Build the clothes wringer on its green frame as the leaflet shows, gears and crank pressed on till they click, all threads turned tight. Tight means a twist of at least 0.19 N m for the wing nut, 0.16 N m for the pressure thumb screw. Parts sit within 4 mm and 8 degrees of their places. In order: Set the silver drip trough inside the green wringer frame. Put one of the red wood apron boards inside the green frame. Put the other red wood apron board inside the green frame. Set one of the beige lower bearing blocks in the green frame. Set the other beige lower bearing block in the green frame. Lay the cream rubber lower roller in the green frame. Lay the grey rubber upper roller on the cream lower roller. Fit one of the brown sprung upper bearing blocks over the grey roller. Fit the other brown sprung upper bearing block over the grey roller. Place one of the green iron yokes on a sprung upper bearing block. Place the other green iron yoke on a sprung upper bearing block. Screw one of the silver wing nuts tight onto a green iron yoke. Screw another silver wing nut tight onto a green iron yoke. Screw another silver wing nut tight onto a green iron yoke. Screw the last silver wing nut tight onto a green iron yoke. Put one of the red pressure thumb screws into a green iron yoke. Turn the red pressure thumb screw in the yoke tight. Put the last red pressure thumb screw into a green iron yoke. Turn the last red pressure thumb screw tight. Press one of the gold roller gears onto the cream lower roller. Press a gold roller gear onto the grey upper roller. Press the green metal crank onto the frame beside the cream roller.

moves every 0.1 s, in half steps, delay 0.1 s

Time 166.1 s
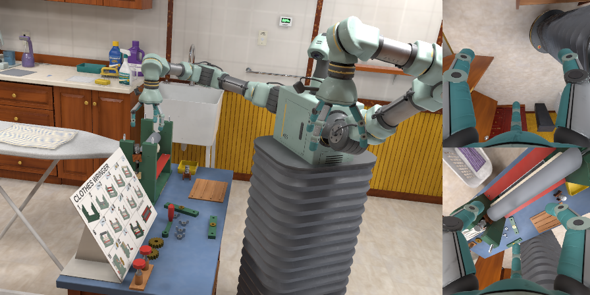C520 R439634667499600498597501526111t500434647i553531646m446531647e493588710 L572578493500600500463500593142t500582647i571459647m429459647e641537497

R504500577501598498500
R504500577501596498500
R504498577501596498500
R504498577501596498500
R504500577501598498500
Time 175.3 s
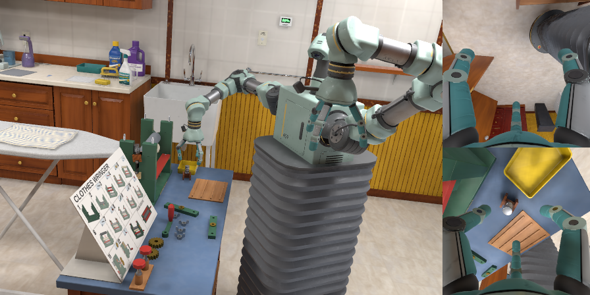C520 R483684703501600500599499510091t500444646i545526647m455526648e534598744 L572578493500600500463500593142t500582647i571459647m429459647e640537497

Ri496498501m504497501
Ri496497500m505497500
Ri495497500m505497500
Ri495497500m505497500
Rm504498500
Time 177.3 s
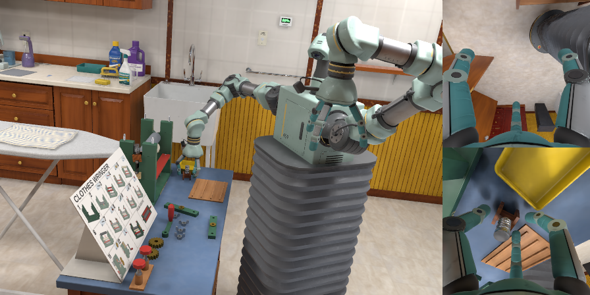C520 R484703703500600500600500509054t500444647i522513648m479512648e527603741 L572578493500600500463500593142t500582647i571459647m429459647e640537497

Rt500508500i496498499m505498499
Rt500507500i496498499
Rt500506501i496498500m502498500
Rt500506501m501499500
Rt500506501i498499500
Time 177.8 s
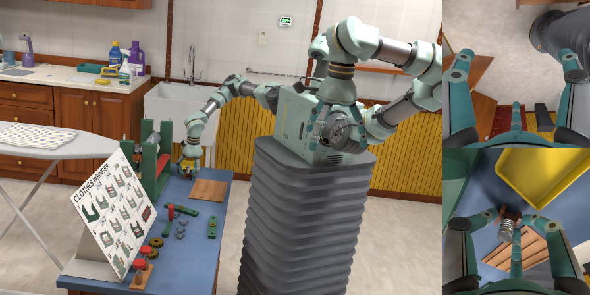C520 R484702703500600500600500509037t500457647i516509647m485509647e527603741 L572578493500600500463500593142t500582647i571459647m429459647e640537497

Rt500508500m501499499
Ri498498498
Ri499497498m502496498
Ri499495498m502494498
Ri499494498m502493498
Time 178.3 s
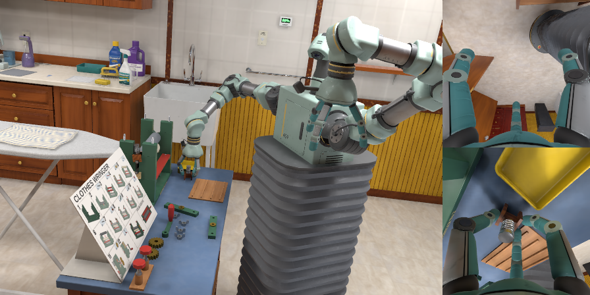C520 R484702703500600500600500509035t500460648i515510647m485510647e527603741 L572578493500600500463500593142t500582647i571459647m429459647e640537497

Ri498493498m502493498
hold
R500494500
R501474496502506501500
R500444490502514501500
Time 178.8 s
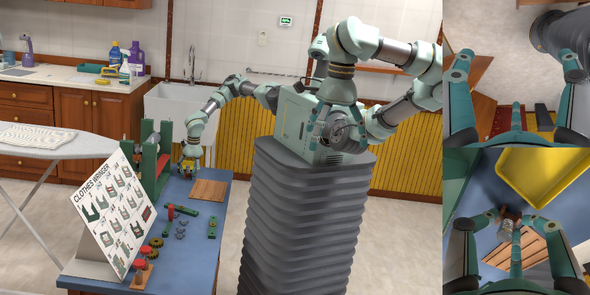C520 R484702703500600500600500509035t500459648i515508646m485508646e528603741 L572578493500600500463500593142t500582647i571459647m429459647e640537497

R501406478500532500500
R496376470500550500500
R492356467500566500500
R484346474500572500500
R476342485500574500500
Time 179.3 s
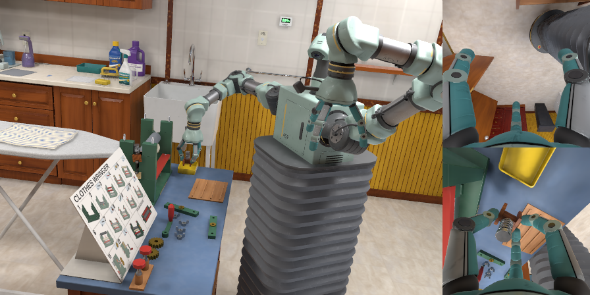C520 R482680698499600500598501478035t500459649i515508646m485508646e531599743 L572578493500600500463500593142t500582647i571459647m429459647e640537497

R467342498500576500500
R459342513500576500500
R453344521500576500500
R450348526498574499500
R444356527498574499500
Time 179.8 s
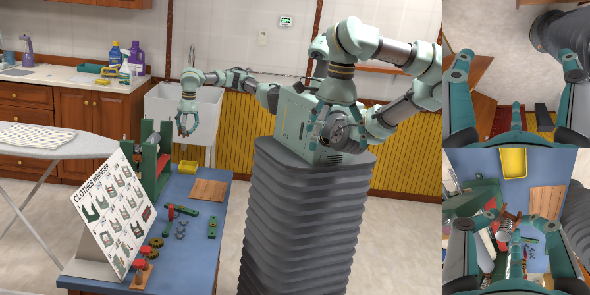C520 R474647699499600501571501430034t500459649i515508646m485508646e530596742 L572578493500600500463500593142t500582647i571459647m429459647e640537497

R435378525500576497500e433488462 Le498500499
R422406523501576498500e429480454
R407442520501576498500e430470450
R396474519503574500500e426470445
R392508517502566501500e429474444
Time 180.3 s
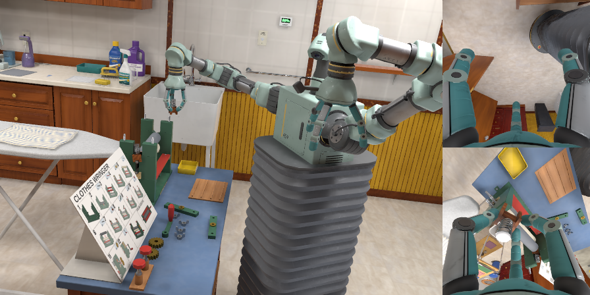C520 R457626704500600500523499403034t500459649i515508646m485508646e517593735 L572578493500600500463500593142t500582647i571459647m429459647e640537497

R399530514502556501500e440486447
R430548509502538501500
R462552505502522501500
R488538503
hold
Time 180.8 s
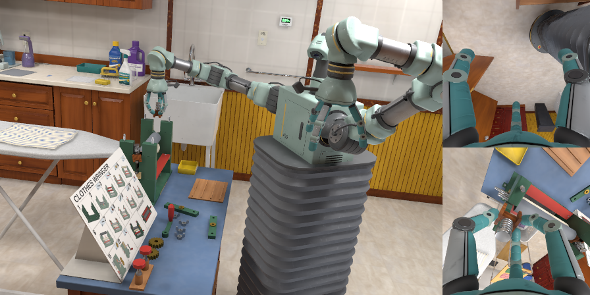C520 R440633707501600500490501401034t500459649i515508646m485508646e506591726 L572579493500600500463500593142t500582647i571459647m429459647e640537497

hold
hold
hold
hold
hold
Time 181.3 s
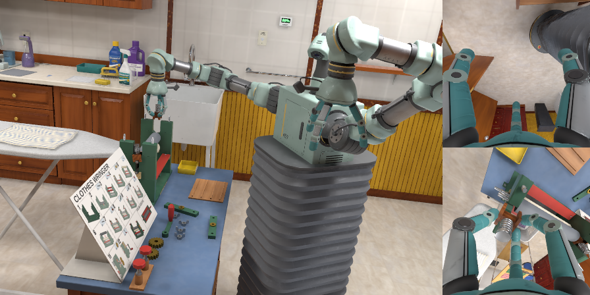C520 R440635707500600501490501401034t500459649i515508646m485508646e506592726 L572578493500600500463500593142t500582647i571459647m429459647e640537497

hold
R504496498
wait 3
R503520500504500501500
R502546501508498503500
R503568502508498503500
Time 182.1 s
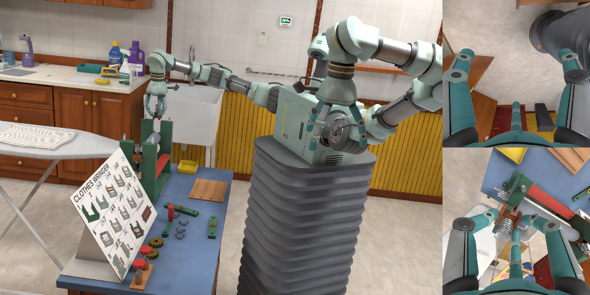C520 R440635707500600501490501401034t500459649i515508646m485508646e506592726 L572578493500600500463500593142t500582647i571459647m429459647e640537497

R503574502
R504566501
R503554500
R503544500
R503536500
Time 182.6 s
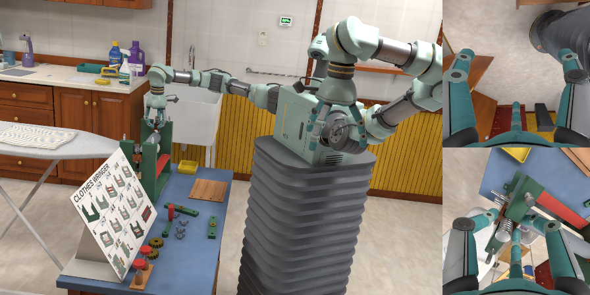C520 R440650707499600504491504401034t500459649i515508646m485508646e507598727 L572578493500600500463500593142t500582647i571459647m429459647e640537497

R503524500
hold
Rm500502501
Ri499498500
Rm501502501
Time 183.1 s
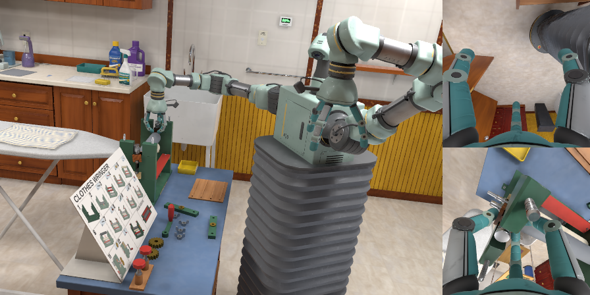C520 R440654707499600504490504401034t500458649i515507645m485507646e507600727 L572578493500600500463500593142t500582647i571459647m429459647e640537497

Rt500506499
Rt500502500i500499500m501500500
Rt500499500i501500500m499500500
Rt500498500i502501500m498501500
Rt500497500i503502500m496502500
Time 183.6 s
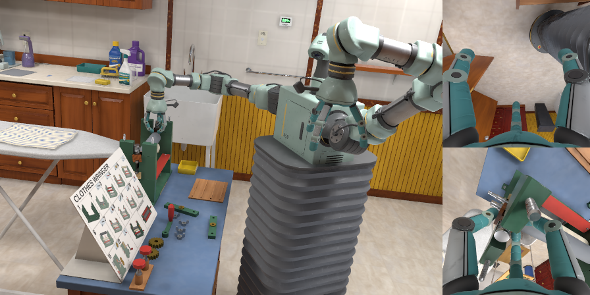C520 R440654707499600504490504401036t500456649i515508645m485508646e507600727 L572578493500600500463500593142t500582647i571459647m429459647e640537497

Rt500496499i505503500m495503500
Rt500491498i522513501m479513500
Rt500485498i534521501m472517500
Rt500489499i528517500m478514500
Rt500497499i512508500m488507500
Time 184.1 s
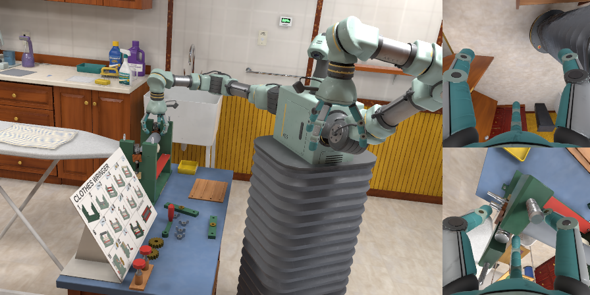C520 R440655707499600504491504401081t500443647i539522646m463521647e507600727 L572578493500600500463500593142t500582647i571459647m429459647e640537497

R503490500t500504500i501501501
R503466500t500506500
R503440500t500506500
R503416495
R509408487
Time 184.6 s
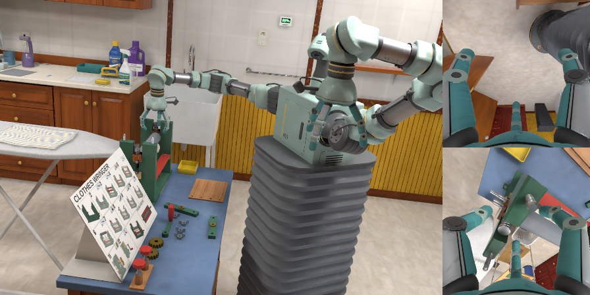C520 R440649707499600504491504401087t500448647i545526647m456525646e507599727 L572578493500600500463500593142t500582647i571459647m429459647e640537497

R521424461500504500500
R537450431500506500500
R552472397500510500500
R563480373498510499500
R570490363498512499500
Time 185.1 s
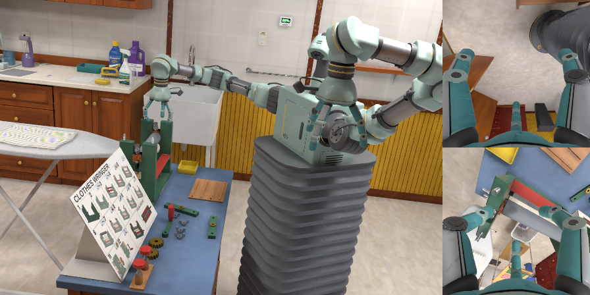C520 R446637695499600504487504401086t500449646i545525647m456525646e507594726 L572578493500600500463500593142t500582647i571459647m429459647e640537497

R573500363498512499500
R571516369497512500500
R569532375496512499500
R566552383496514499500
R566568390497514498500
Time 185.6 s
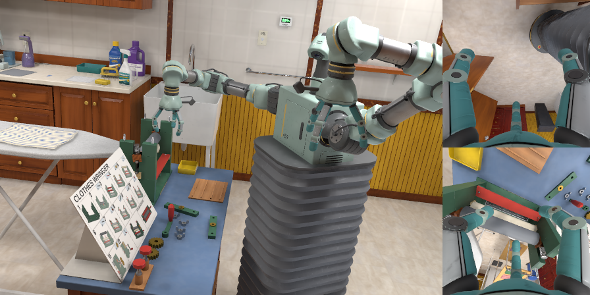C520 R460640666499600503478503402086t500449646i545525647m456525646e501598721 L572578493500600500463500593142t500582647i571459647m429459647e640537497

R564586396497514498500
R561600401496512499500e470568449
R556612405497512500500
R548620409497512500500
R538624409497514500500
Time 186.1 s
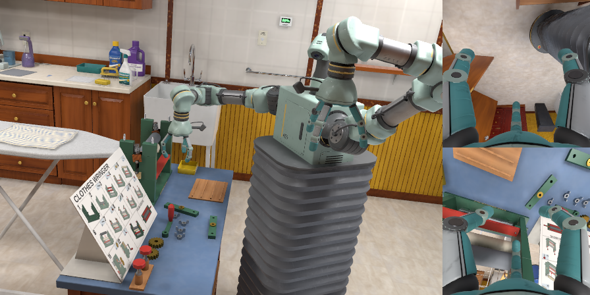C520 R473660644499600502469502405086t500449646i545525647m456525646e494610711 L572579493500600500463500593142t500582647i571459647m429459647e640537497

R527624411497514500500
R517624414497512500500
R510618424497510500500
R507602446497508500500
R505580469
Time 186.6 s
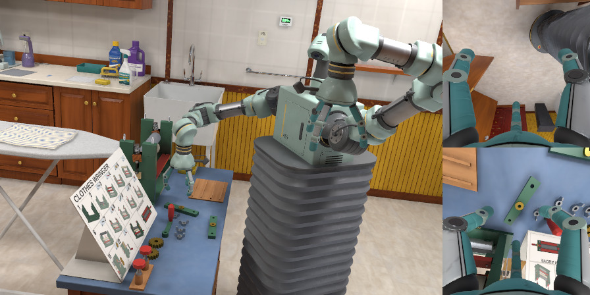C520 R477687625500600501461501408086t500449646i545525647m456525646e491630695 L572579492500600500463500593142t500582647i571459647m429459647e640537497

R504548488
hold
hold
hold
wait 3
R499498504
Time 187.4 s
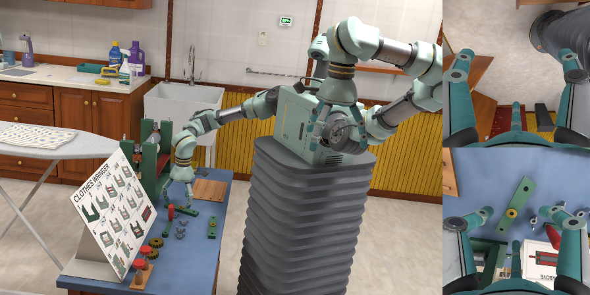C520 R478695622500600500459500409086t500449646i545525647m456525646e493637691 L572579492500600500463500593142t500582647i571459647m429459647e640537497

hold
hold
hold
R500508503t500504500i496498500m504498500
R500518503t500512500i490494500m511494500
R503532502t500512500i490494500
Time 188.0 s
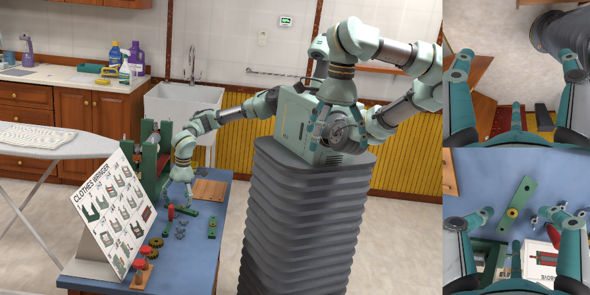C520 R477696623500600500459500409082t500451647i543524647m458524647e493637692 L572579492500600500463500593142t500582647i571459647m429459647e640537497

R502540501t500503500i496498500m504498500
R502546501t500511498i486492497m514492497
R502548501t500503499i496498499m504498499
R502534501t500512497i486492496m514492496
Rt500497501i504502501m496503501
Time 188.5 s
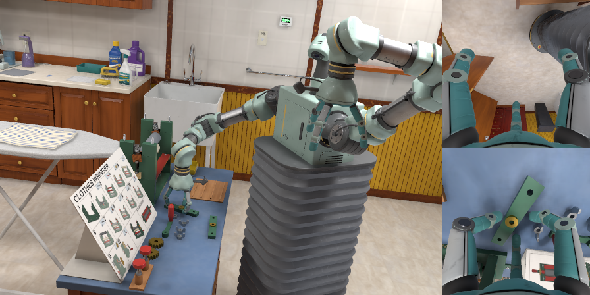C520 R477706623500600500459500409052t500465645i529517645m472516645e495642691 L572579492500600500463500593142t500582647i571459647m429459647e640537497

R500502503
hold
Rt500496501i505503501m496502501
Rt500503501i498499501m502498501
Rt500511501i491495501m509494501
Rt500512500
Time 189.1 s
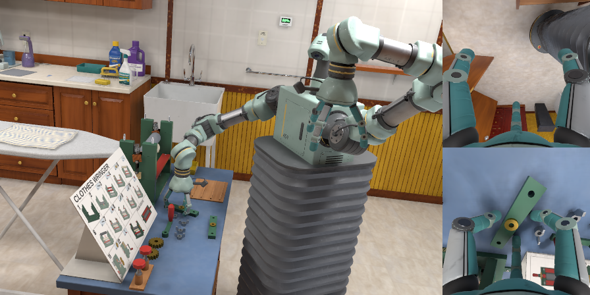C520 R477707623500600500459500409057t500463647i531518646m469518646e496643691 L572579492500600500463500593142t500582647i571459647m429459647e640537497

Rt500514500i489494500m511494500
Rt500503499i492495500m508495500
Rt500509496i490494495m510494495
Rt500519491i482488488m518488488
Rt500526487i477485483m523485483
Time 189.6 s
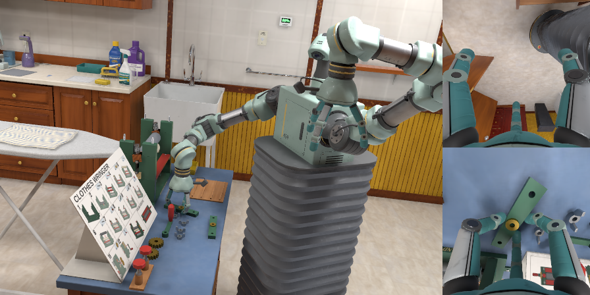C520 R477706623500600500459500409033t500472647i519512647m481512647e496643691 L572579492500600500463500593142t500582647i571459647m429459647e640537497

R502496501i483485488m517485488
R502474504t500526488i490484492m510484492
R500446510498498499500i488486491m512486491
R500406524498496499500
R501372540500492500500
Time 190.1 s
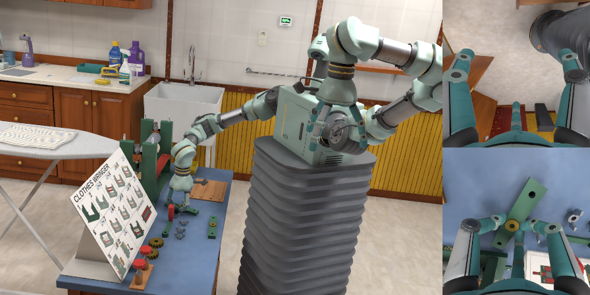C520 R477704623500600500459500409020t500473646i507511641m493511641e495641692 L572579492500600500463500593142t500582647i571459647m429459647e640537497

R503350551500488500500
R504342557500486500500
R498342555500486500500
R487344552500486500500
R471348544500486500500
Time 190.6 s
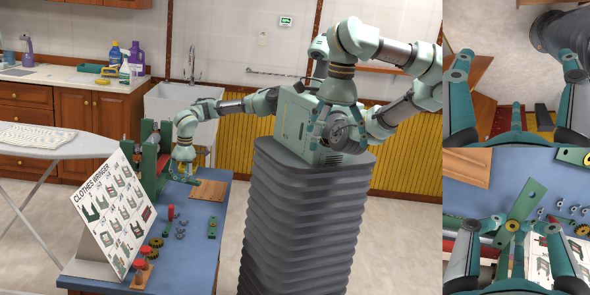C520 R477675633500600500467500406019t500474646i507512641m494512641e492624702 L572578493500600500463500593142t500582647i571459647m429459647e641537497

R459354537501486498500
R442358530501488498500
R428364522501488498500
R411372515500486500500
R396384505500486500500
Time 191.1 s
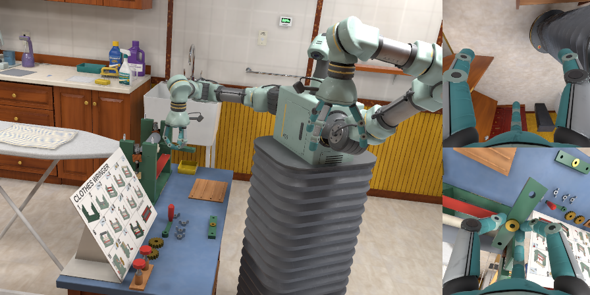C520 R468645641501600500476500403019t500474646i507512641m494512641e490603705 L572578493500600500463500593142t500582647i571459647m429459647e640537497

R382410490499486502500
R374436477500486503500
R377470469500488503500
R391492467502490501500
R423518474
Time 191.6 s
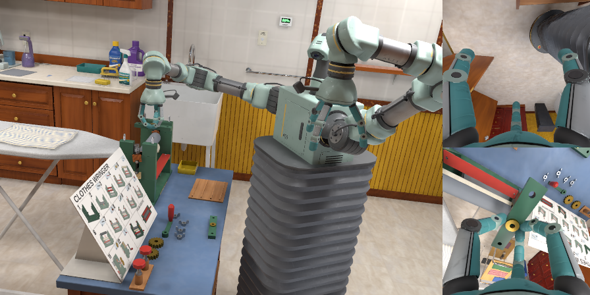C520 R443627639501600499486500401019t500474646i507512641m494512641e484588693 L572578493500600500463500593142t500582647i571459647m429459647e640537497

R457530484500496503500
R485528494500498503500
hold
hold
hold
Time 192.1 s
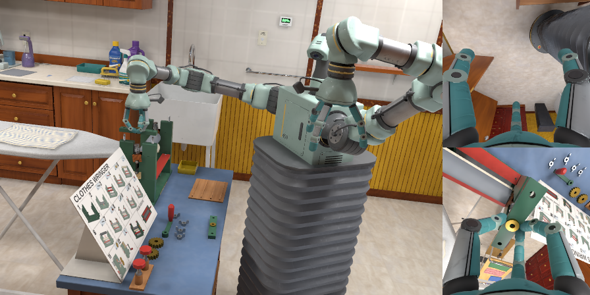C520 R432632635500600500489500401019t500474646i507512641m494512641e481589684 L572578493500600500463500593142t500582647i571459647m429459647e641537497

hold
hold
hold
hold
R504496501
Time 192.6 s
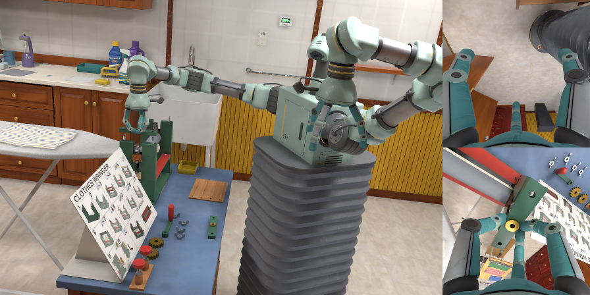C520 R432632635500600500489500401019t500474646i507512641m494512641e481589684 L572578493500600500463500593142t500582647i571459647m429459647e641537497

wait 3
R503504500506500499500
R501510498508500499500
R501516498
R503516500
R504520501
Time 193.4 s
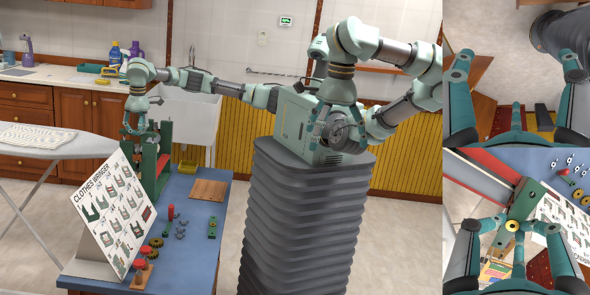C520 R432634635501600503489503401019t500474646i507512641m494512641e480589682 L572578493500600500463500593142t500582647i571459647m429459647e641537497

R503526502
R502530501
R502528501
R503518502
R503506502
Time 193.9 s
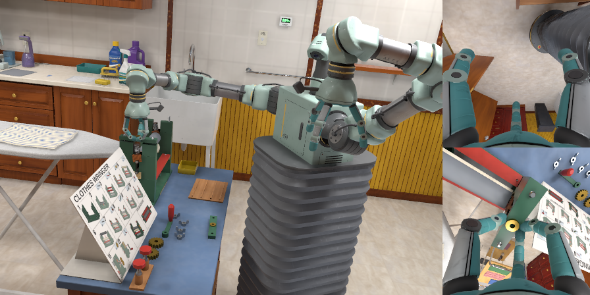C520 R432640635501600504489504401019t500474646i506512641m494512641e480593683 L572578493500600500463500593142t500582647i571459647m429459647e641537497

hold
hold
hold
R502504501t500519492i491488493m508488493
Rt500507498i497496498m503496498
Rt500499500i501500500m499500500
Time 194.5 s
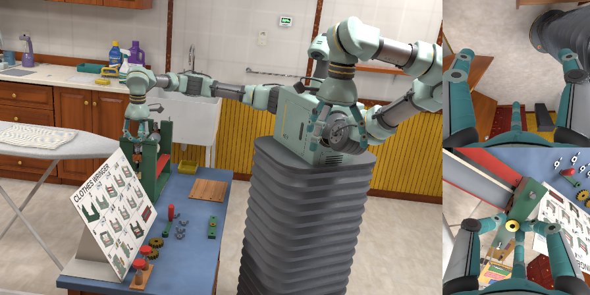C520 R432641635501600504489504401020t500473646i506512641m494512641e480594683 L572579492500600500463500593142t500582647i571459647m429459647e641537497

Rt500498500i502501500m498501500
Rt500497499i503501500m497501500
Rt500497499i504502500m496502500
Rt500488500i520507504m480507504
Rt500491501i520506505m480506505
Rt500496501i517504504m483504504
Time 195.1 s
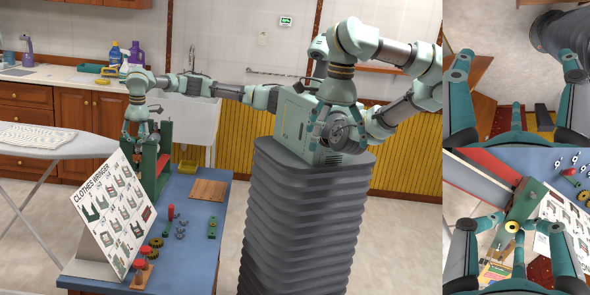C520 R432642635501600504489504401034t500466646i514515642m486515642e480594683 L572579492500600500463500593142t500582647i571459647m429459647e641537497

Ri509501502m491501502
R503492502t500501500i505500501m495500501
R507472500500498500500
R518448498500492500500
R550440489500478500500m499500500
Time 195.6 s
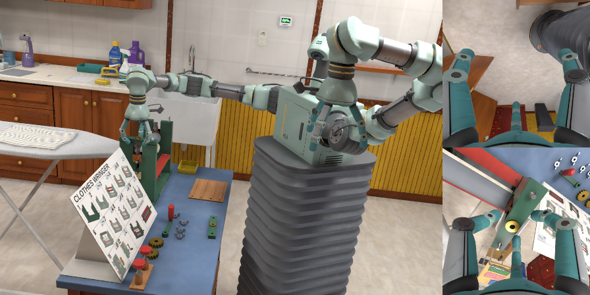C520 R432641635501600504489504401058t500462647i532519646m469519646e480594683 L572579492500600500463500593142t500582647i571459647m429459647e641537497

R586450480498462499500
R618476469498446499500
R634502463497438498500
R636536454500432497500
R629562450498430496500
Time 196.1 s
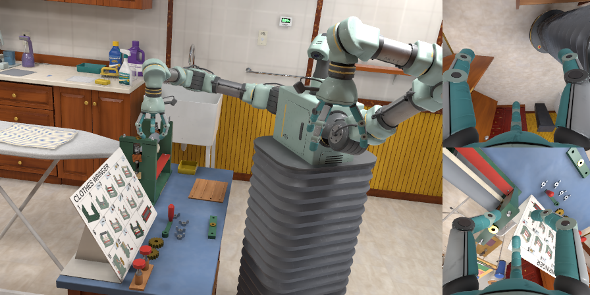C520 R450633630500600503518503402059t500462647i532519646m468519646e482590689 L572578493500600500463500593142t500582647i571459647m429459647e641537497

R619586443498430496500
R615602442497430498500
R612610440497430498500
R611614441497430498500
R611614441497430498500
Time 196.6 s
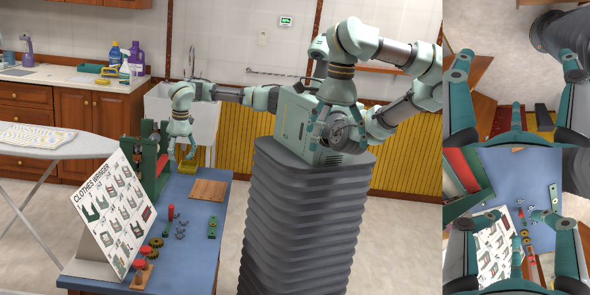C520 R475651618500600502564502423059t500462647i532519646m468519646e481602686 L572579492500600500463500593142t500582647i571459647m429459647e640537497

R612614442497430498500
R612612442498430499500
R611612441498432499500
R607610443497434500500
R598604449496438499500
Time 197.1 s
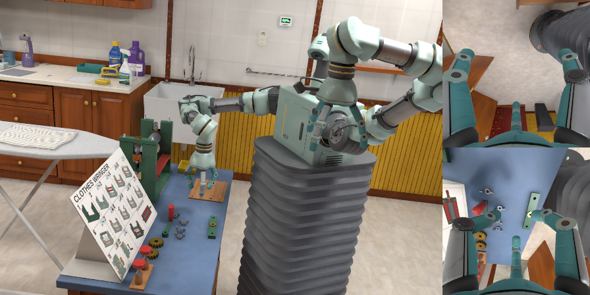C520 R498676604500600501594501465059t500462647i532519646m468519646e480618671 L572579492500600500463500593142t500582647i571459647m429459647e640537497

R574590465497454500500
R544574480498472499500
R520546492
R506522499498496499500
hold
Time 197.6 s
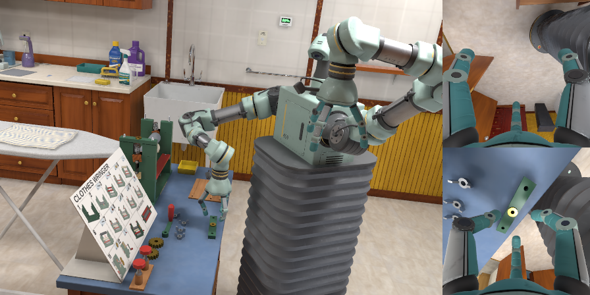C520 R513695596500600500600500496059t500462647i532519646m468519646e483630660 L572579492500600500463500593142t500582647i571459647m429459647e640537497

R500498503
hold
hold
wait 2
R499496504
hold
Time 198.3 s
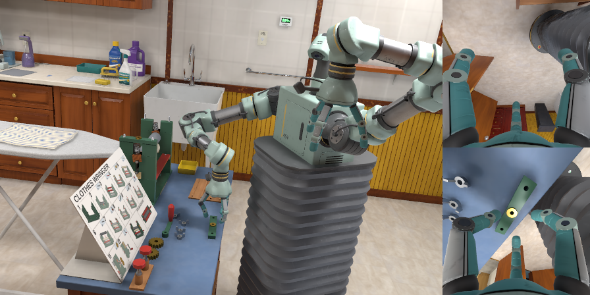C520 R513695596500600500600500496059t500462647i532519646m468519646e483631660 L572579492500600500463500593142t500582647i571459647m429459647e640537497

hold
hold
R500526500
R500552500
R502568501502498501500
R502560501
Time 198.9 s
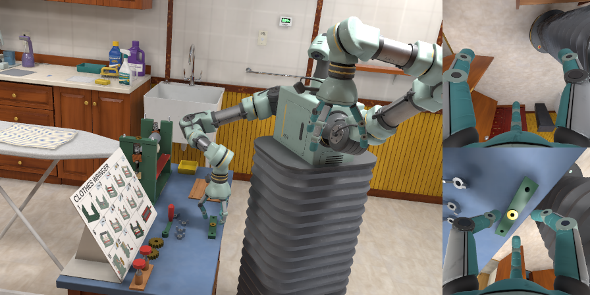C520 R513699596500600500600500496059t500462647i532519646m468519646e484633660 L572579492500600500463500593142t500582647i571459647m429459647e640537497

R503538502
R500518503
hold
Ri501500500m499500501
hold
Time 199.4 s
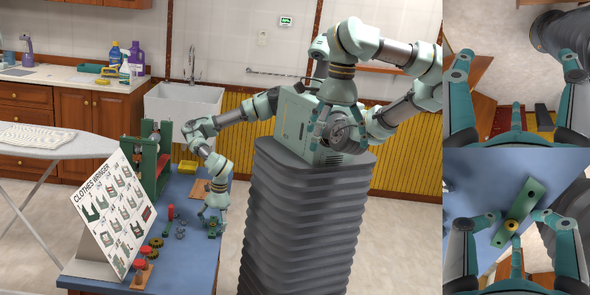C520 R513707596500600500600500497059t500462647i532519646m468519646e486637660 L572579492500600500463500593142t500582647i571459647m429459647e640537497

Rt500504500i497498501m502498501
Rt500512500i490494500m510494500
Rt500512500
Rt500512500i489494500m511494500
Rt500499500i490494500m510494500
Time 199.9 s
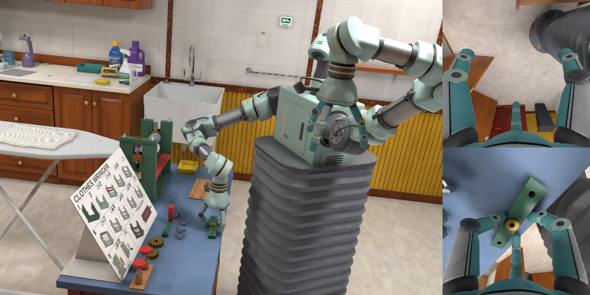C520 R512707596500600500600500497040t500472647i524514647m476514646e486637660 L572579492500600500463500593142t500582647i571459647m429459647e640537497

Rt500505498i495497498m504497498
R505504503t500515493i486491492m513491492
Rt500525489i479487486m521487486
R504498505t500526488i480485486m521485486
R498480513498498499500t500526488i486485490m514485490
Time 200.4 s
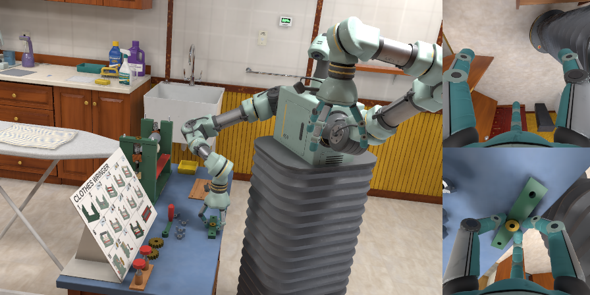C520 R512707596499600500600501497023t500473646i510511642m490511642e486637660 L572579492500600500463500593142t500582647i571459647m429459647e640537497

R489460526498492499500i494484494m506484494
R466436554498480499500i488486491m512486491
R448420583500468500500i488486490
R433414607500460500500
R425410619500456500500
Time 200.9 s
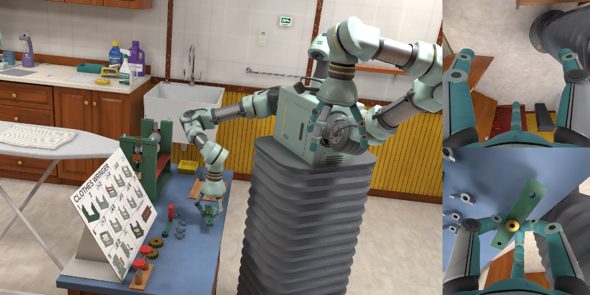C520 R506697606500600500600500510019t500474646i507512641m494512641e484630669 L572579492500600500463500593142t500582647i571459647m429459647e640537497

R423410622500454500500
R422408624500454500500
R425410623500454500500
R423410625500454500500
R422410624500454500500
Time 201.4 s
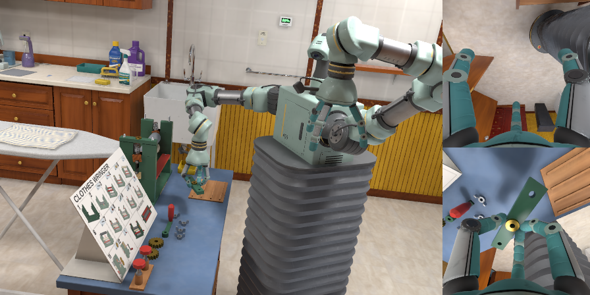C520 R490679632500600500591500542019t500474646i507512641m494512641e487609698 L572578493500600500463500593142t500582647i571459647m429459647e641537497

R422410624500452500500
R423410622500452500500
R423410622502452501500
R423410622502452501500
R425410623502452501500
